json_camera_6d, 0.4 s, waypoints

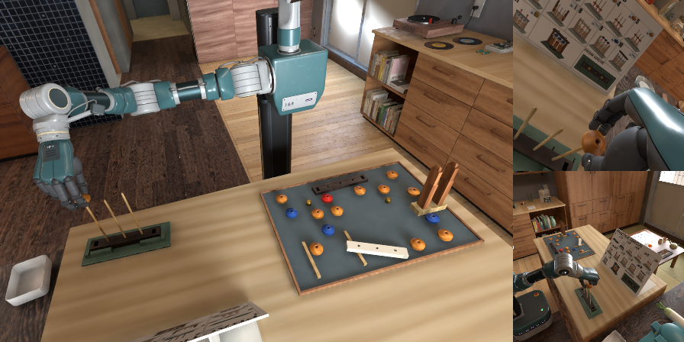R -408 61 668, 6 78 62, 24 59 -77, 29, tips 15 24 125, 23 66 126, 7 68 125, -10 41 64, -21 40 58. Base. Camera 1444, -6 -77 -64
{"arm": {"position": [-0.408, 0.061, 0.668], "rotation": [0.970, -0.195, 0.148, 0.236, 0.588, -0.773], "gripper": 0.029, "thumb": [0.015, 0.024, 0.125], "index": [0.023, 0.066, 0.126], "middle": [0.007, 0.068, 0.125], "ring": [-0.010, 0.041, 0.064], "little": [-0.021, 0.040, 0.058]}, "base": [0.000, 0.000, 0.000]}

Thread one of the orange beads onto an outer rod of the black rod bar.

{"arm": {"position": [-0.406, 0.092, 0.694], "rotation": [0.970, -0.196, 0.147, 0.236, 0.588, -0.773], "gripper": 0.027, "thumb": [0.015, 0.025, 0.124], "index": [0.023, 0.066, 0.125], "middle": [0.007, 0.068, 0.125], "ring": [-0.010, 0.041, 0.064], "little": [-0.021, 0.040, 0.058]}, "base": [0.000, 0.000, 0.000]}
